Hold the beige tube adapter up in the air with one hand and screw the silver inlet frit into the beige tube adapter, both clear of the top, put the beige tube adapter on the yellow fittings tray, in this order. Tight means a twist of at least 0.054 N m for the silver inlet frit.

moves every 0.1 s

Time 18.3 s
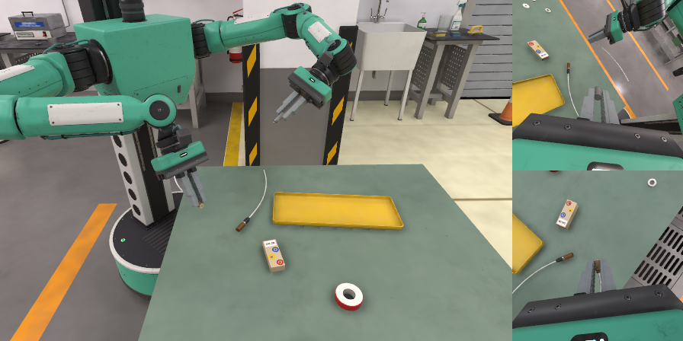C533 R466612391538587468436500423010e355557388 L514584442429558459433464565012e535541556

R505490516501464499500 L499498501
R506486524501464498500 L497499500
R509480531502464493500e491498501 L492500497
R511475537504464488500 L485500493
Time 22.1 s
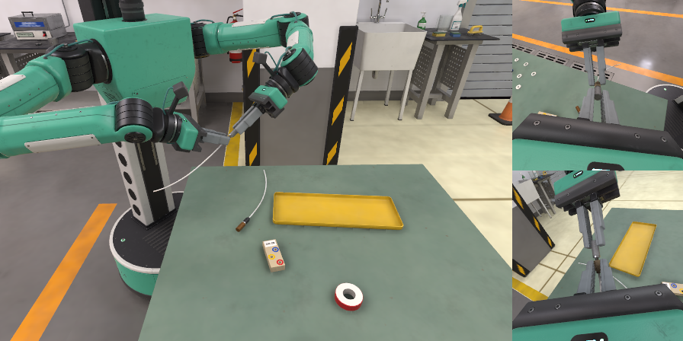C533 R480588423578543545550500413010e344570390 L486586426429559460475532592012e530546541

L499500501462531478500
L499500502462531477500
L500500502462532478500
L500500502463532478500
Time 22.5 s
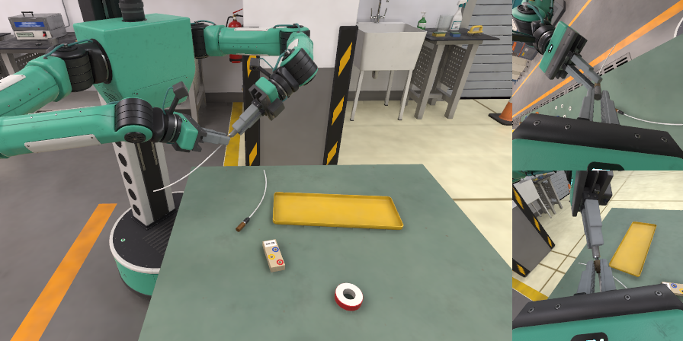C533 R480588423578543545550500413010e344570390 L486586426429559460532577556012e532556541

L499500502463531478500
L499500502462532478500
L499500502463532478500
L500501502463531478500e498514496
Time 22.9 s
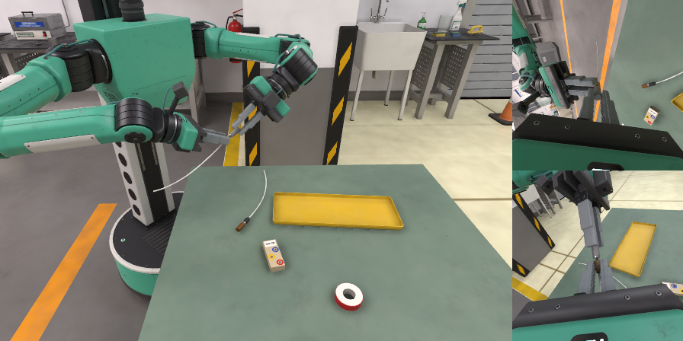C533 R480588423578543545550500413010e344570390 L486586426430559460566575493012e531564540

L500501502462531478500
L500500502463532477500
L500501502463532477500
L499500502463532478500
